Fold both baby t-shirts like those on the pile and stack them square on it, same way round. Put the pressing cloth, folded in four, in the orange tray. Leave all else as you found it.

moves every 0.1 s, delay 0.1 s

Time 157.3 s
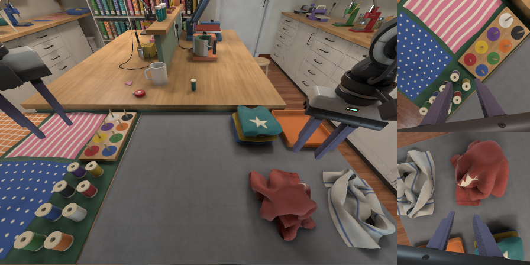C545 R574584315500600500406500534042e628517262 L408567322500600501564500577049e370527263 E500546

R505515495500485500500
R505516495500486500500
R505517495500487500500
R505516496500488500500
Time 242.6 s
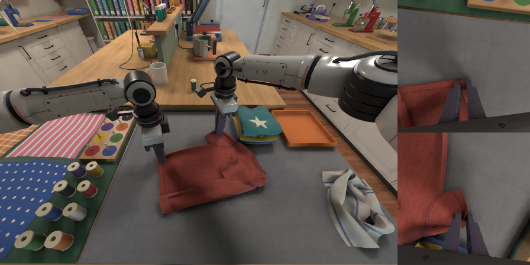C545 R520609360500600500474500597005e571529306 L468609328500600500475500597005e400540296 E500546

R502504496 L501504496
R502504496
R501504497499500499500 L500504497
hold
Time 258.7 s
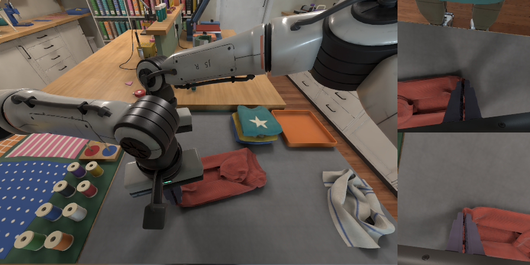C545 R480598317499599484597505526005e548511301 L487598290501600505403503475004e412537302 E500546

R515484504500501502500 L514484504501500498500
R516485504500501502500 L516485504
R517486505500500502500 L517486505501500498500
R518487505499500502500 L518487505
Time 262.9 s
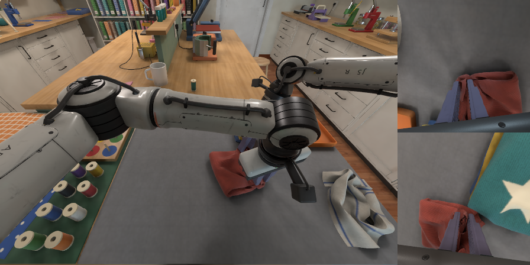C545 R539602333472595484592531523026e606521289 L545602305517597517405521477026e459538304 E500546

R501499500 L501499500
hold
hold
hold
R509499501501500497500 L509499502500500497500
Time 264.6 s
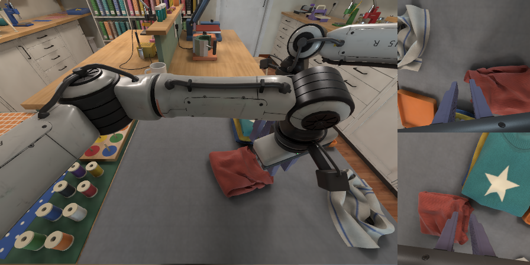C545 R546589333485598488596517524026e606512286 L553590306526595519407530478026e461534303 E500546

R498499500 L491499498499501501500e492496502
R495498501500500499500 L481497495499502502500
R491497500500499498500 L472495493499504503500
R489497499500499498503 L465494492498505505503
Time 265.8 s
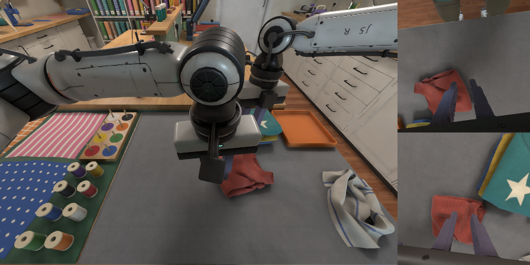C545 R533586330494599490596509526031e595506291 L506583297509599506400509500029e427529305 E500546

R488500495501500499500 L461495500499515504500
R488500494502500499503 L463495501500517503504
R488501493502500499500 L464495501500518502500
R489501493502500499504 L463495501499519502500
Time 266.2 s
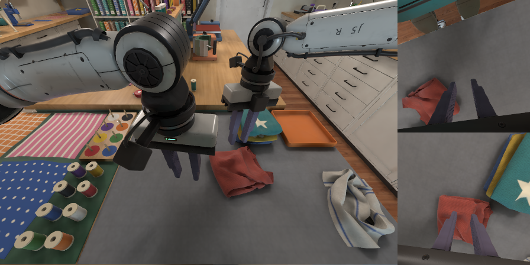C545 R528586328496600492596506526034e592504292 L489580298506600504403505525033e412530301 E500546

R489501493 L464495501499519502500e466498485
R488501492501500500500 L465496502500518502500e467490482
R488502491501500500500 L466496502500518502500e469492481
R489502491502500499500 L467495502500518502504
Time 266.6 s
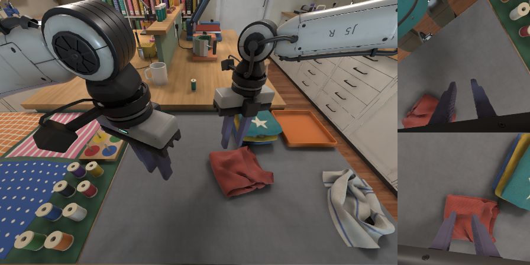C545 R523587324496600494596505526035e589503292 L474578298505600502414503551033e397528293 E500546

R490503490502500499503 L468496502500518502500
R490503489501500499500 L468496503500518502505e475501481
R490504489501500499500 L469496503500519502500e478500481
R490504489 L470497504500519502500e479501481
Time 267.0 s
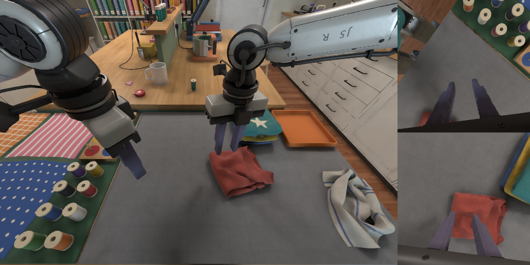C545 R518588320498600497596502526038e586501293 L460576299503600501431501573038e387529285 E500546

R490505488501500499500 L471498504500518501500e481501480
R491505488502500499500 L473497504500518502500e483496481
R492505488502500499503 L477498504500516502500e487495484
R494504490 L481498505500514501503
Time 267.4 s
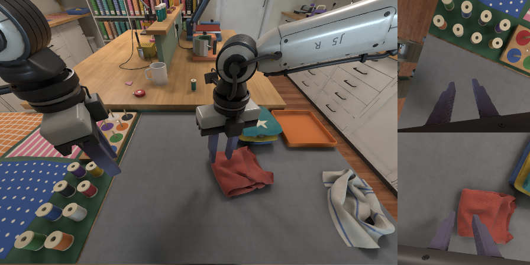C545 R514591314500600499597500526038e582499293 L448575301501600500453500588038e379529277 E500546

R495504492 L485499504500511501500
R496502494500500500500 L490499503500508501500
R498501496 L495500501
L498500500500501501503
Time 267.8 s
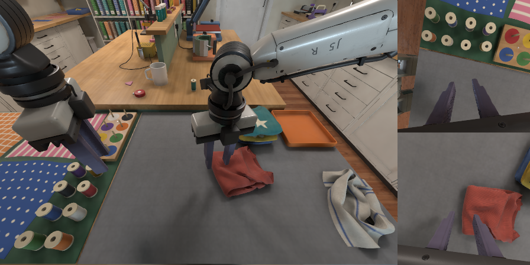C545 R513592312500600499597500526041e581499293 L443575302500600500464500593038e377529274 E500546

L500500500500500500503
L500500501500500500500
L500500500
hold
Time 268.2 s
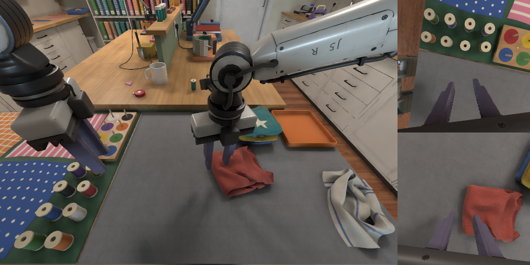C545 R513592312500600499597500526041e581499293 L443575302500600500465500593041e377529274 E500546

hold
hold
R503507501501499500500
R505514502
R505517502500498500500
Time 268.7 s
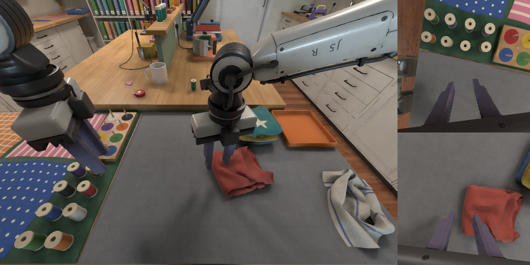C545 R513594312500600500596500527041e581500294 L443575302500600500465500593041e377529274 E500546

R504518501500498500500
R503519500
R501519500
R500518500
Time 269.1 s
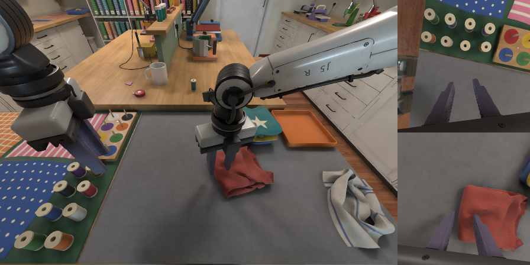C545 R515602312500600500596500528041e581504296 L443575302500600500464500593041e377529274 E500546

R501516501
R500509501
R500503500
hold
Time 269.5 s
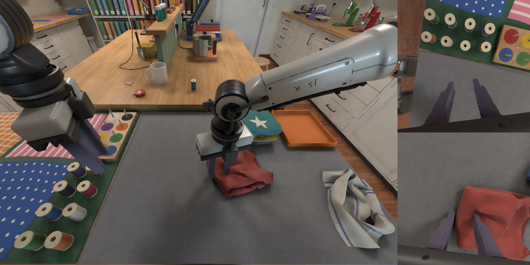C545 R515607313500600500596500528041e580506297 L443575302500600500464500593041e377529274 E500546

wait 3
R500501500
R500502500
hold
hold
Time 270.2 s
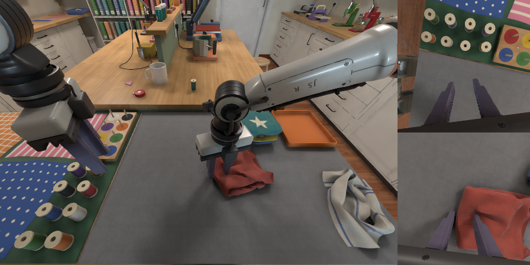C545 R515607312500600500596500528041e580506297 L443575302500600500464500593041e377529274 E500546

hold
R500502500
hold
hold
hold
hold
R500502500
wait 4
R501502500500499500496
R502502501
R502502501500500501491
R503502501
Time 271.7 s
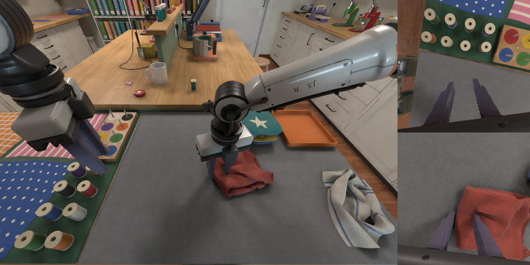C545 R515607313500600500596500529040e581506297 L443575302500600500464500593041e377529274 E500546

R504502501500500500487
hold
R502502500500500500494
R503502501
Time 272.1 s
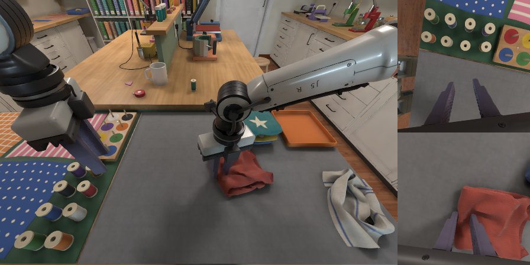C545 R517608313501600501596499529022e581506297 L443575302500600500464500593041e377529274 E500546

R502501501500500501496
R502502501
R502502500500500500495
R503502500
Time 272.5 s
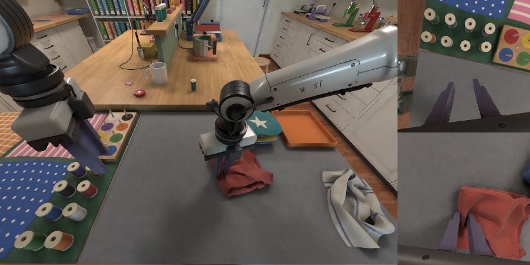C545 R518607313500600501596499529013e582506297 L443575302500600500464500593041e377529274 E500546

R503502501500500500493
R505502501500500500494
R505502501500500500495
R503503501
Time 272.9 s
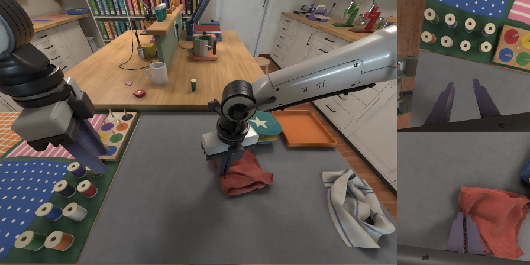C545 R519607314500600501596500529005e584506296 L443575302500600500464500593041e377529274 E500546

hold
hold
hold
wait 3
R502497500
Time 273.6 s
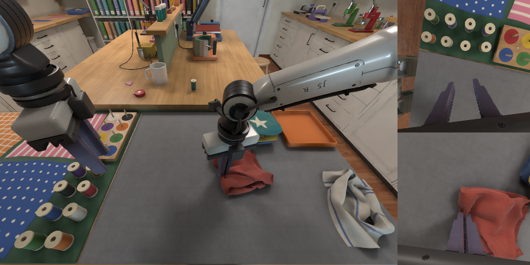C545 R519608314500600501596500529004e584506296 L443575302500600500464500593041e377529274 E500546

R503493500
R503490501
R503487501499500500500
R503483501
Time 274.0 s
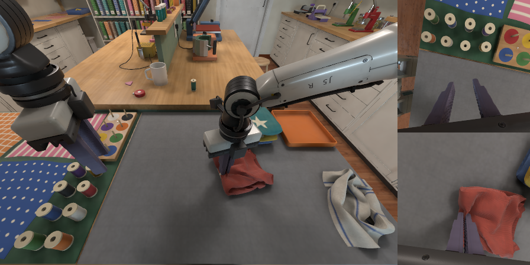C545 R520604314500600501596499529004e586505295 L443575302500600500464500593041e377529274 E500546

R504481501
R504478501
R505476501
R505474502500501500500
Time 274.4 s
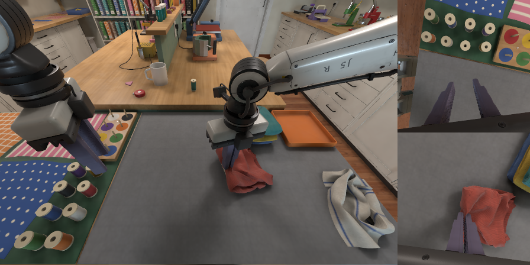C545 R522595314500600500596500529004e589501291 L443575302500600500464500593041e377529274 E500546

R506472502500502500500
R507469502500504500500
R507467502501506500500e507485486
R508468501501507500500
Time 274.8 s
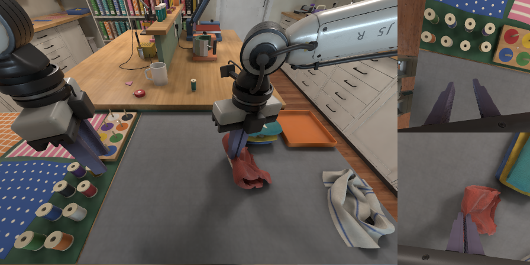C545 R524582315500600501597500524004e593496286 L443575302500600500464500593041e377529274 E500546

R508469501501508500500
R508471502501507500500
R508474503501507500500
R507478504501509500500
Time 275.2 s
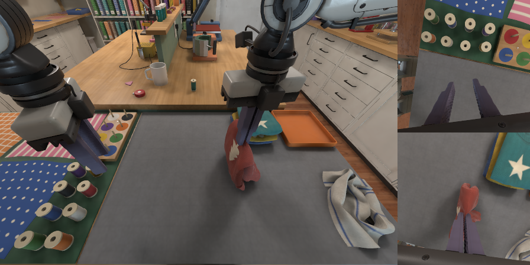C545 R528569316500600503599500514004e596492281 L443575302500600500464500593041e377529274 E500546

R507481505502510501500
R507482506503511501500
R508483507504511501500
R508484508503511501500
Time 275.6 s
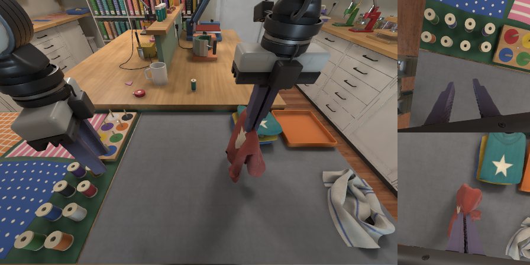C545 R531560318499600507600501498004e598489277 L443575302500600500464500593041e377529274 E500546

R509484509503512502500
R509485509503512502500e504493489
R509485509504511501500
R508486511504511501500
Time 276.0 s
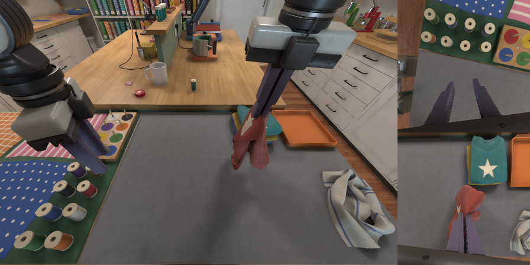C545 R535553322498599512598504481004e600487273 L443575302500600500464500593041e377529274 E500546

R508487512503511501500
R509489512503511501500
R509490511504512501500
R508491511504512502500
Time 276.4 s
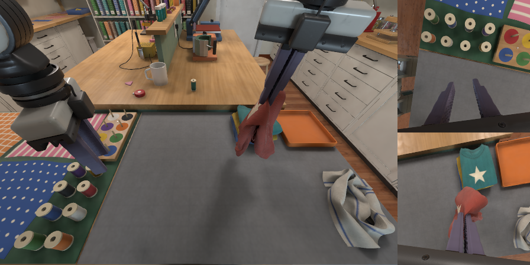C545 R539548327498599517593508465004e600485271 L443575302500600500464500593041e377529274 E500546

R507492511503510502500
R505496508502506501500
hold
R500500500
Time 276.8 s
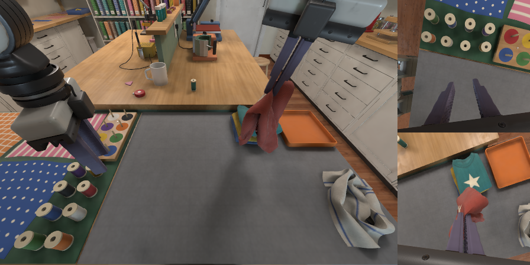C545 R541545331498598521588511454004e601485270 L443575302500600500464500593041e377529274 E500546

hold
hold
R503498505501505501500
R505497510502510501500
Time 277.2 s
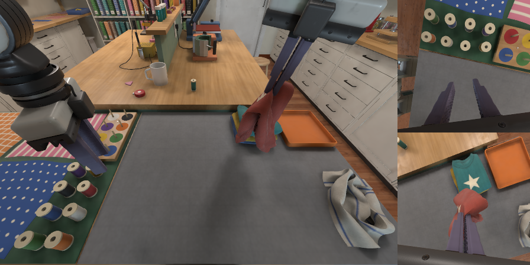C545 R541545331499598521588511454004e601485270 L443575302500600500464500593041e377529274 E500546

R506497512503512502500
R505498513504511503500
R506498513504511504500
R506498513503511505500
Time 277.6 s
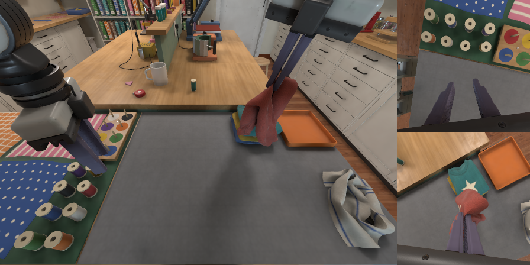C545 R544544336499597526578517440004e601485269 L443575302500600500464500593041e377529274 E500546

R505498513503511505500
R505499513503510504500
R505499513503510504500
R505499513503511504500
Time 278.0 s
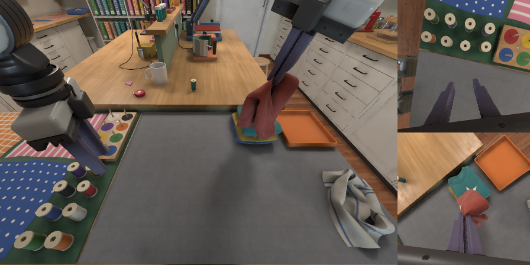C545 R546543342497595531566525429004e602486269 L443575302500600500464500593041e377529274 E500546

R506499513503511504500e499498498
R505499514504511504500
R505498514504511504500
R505498514503510504500
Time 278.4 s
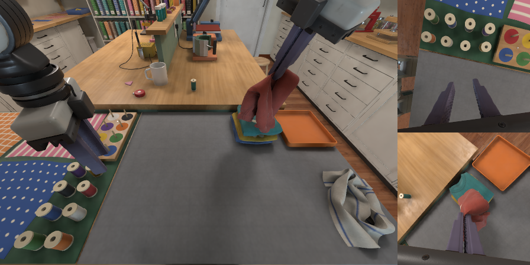C545 R549543348496593536552532421004e602485269 L443575302500600500464500593041e377529274 E500546

R506499515503510505500
R506499516503511505500e502505504
R506499515503511504500e503507507
R505499515503511504500e502506506
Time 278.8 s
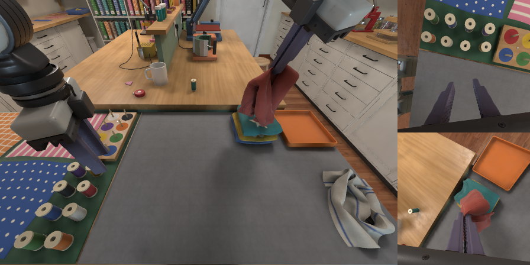C545 R551542355496592540536539415004e602487271 L443575302500600500464500593041e377529274 E500546

R505499515504511504500e499502503
R505500515504510504500
R504499514503509504500
R504499513502509504500
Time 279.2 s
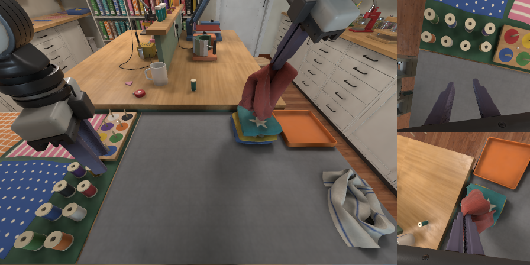C545 R553542361497589545520545413004e602488272 L443575302500600500464500593041e377529274 E500546

R504499512502508503500
R504500511503507502500
R503500509502506502500
R502500508502505502500
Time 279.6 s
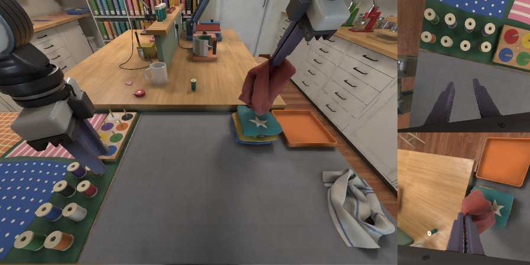C545 R555542366499588548508548413004e600488274 L443575302500600500464500593041e377529274 E500546

R502499507502504502500
R502499505501504502500
R501500503
hold
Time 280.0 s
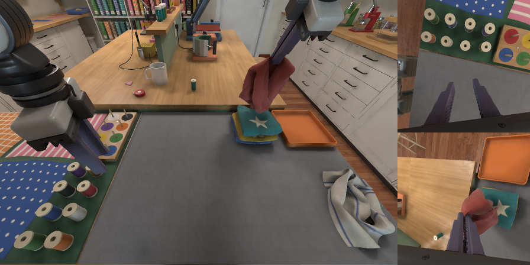C545 R556542369499587550501550413004e600488275 L443575302500600500464500593041e377529274 E500546

hold
hold
hold
hold
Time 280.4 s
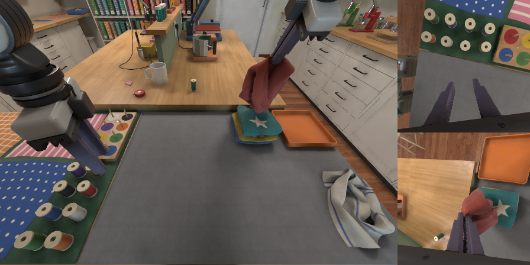C545 R556542369499587550501550413004e600488275 L443575302500600500464500593041e377529274 E500546

hold
hold
hold
hold
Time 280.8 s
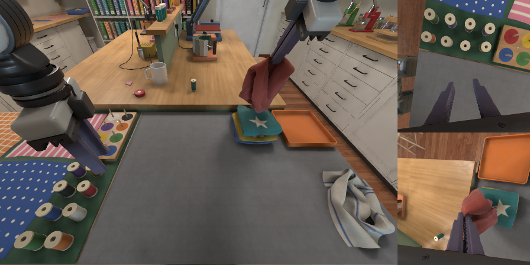C545 R556542369499587550501550413004e600488275 L443575302500600500464500593041e377529274 E500546

hold
hold
hold
hold
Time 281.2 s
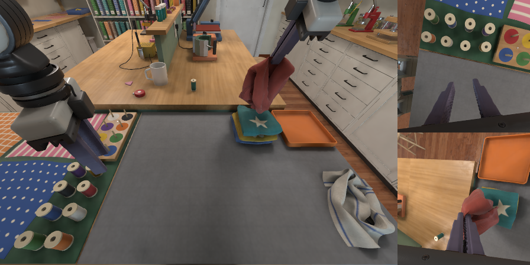C545 R556542369499587550501550413004e600488275 L443575302500600500464500593041e377529274 E500546

hold
hold
hold
hold
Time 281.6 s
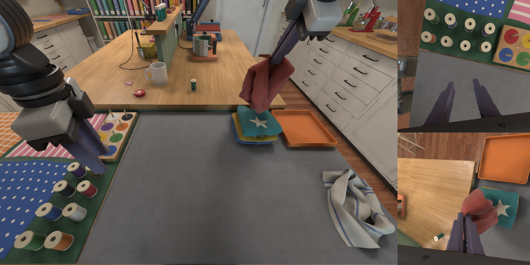C545 R556542369499587550501550413004e600488275 L443575302500600500464500593041e377529274 E500546

hold
R497500493498500500500
R493500486496500500500
R490500480494500500500
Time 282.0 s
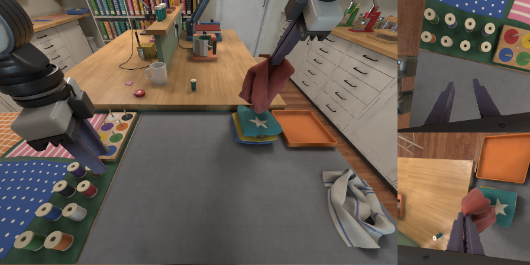C545 R554542366499588547501547412004e599488274 L443575302500600500464500593041e377529274 E500546

R488501474492501500500
R486501469490501500500
R484501465489500500500
R483501464488500500500
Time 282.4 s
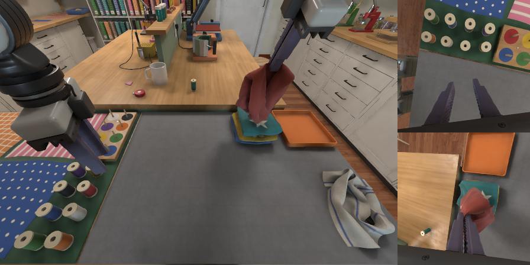C545 R548542353500594535501535406004e598485273 L443575302500600500464500593041e377529274 E500546

R483502464488500500500e492492498
R484502464488500500500
R485501464488500500500
R485501464489500500500
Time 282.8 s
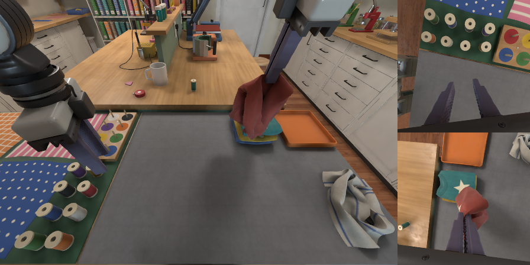C545 R541543337500598518501518402004e595483272 L443575302500600500465500593041e377529274 E500546

R484501464489500500500
R485502464489500500500
R485503465489500500500
R485504465489500500500
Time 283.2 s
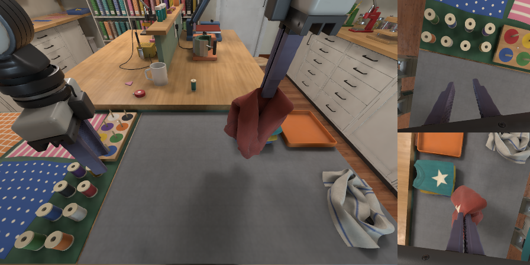C545 R535544322500600503501503400004e592481272 L443575302500600500464500593041e377529274 E500546

R486505465489500500500
R486507464490500500500
R486508464490500500500e494497500
R485508465489500500500e494498500
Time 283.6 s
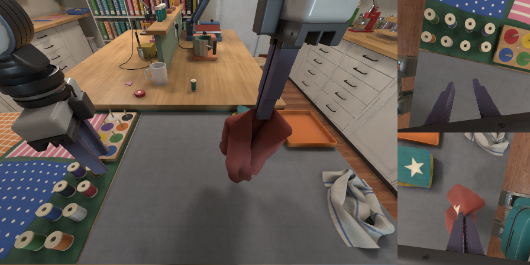C545 R528547306501599488501488401004e590480272 L443575302500600500464500593041e377529274 E500546

R485509465489500501500e495500503
R486510465490500501500
R487510465490500500500
R488510468490500500500
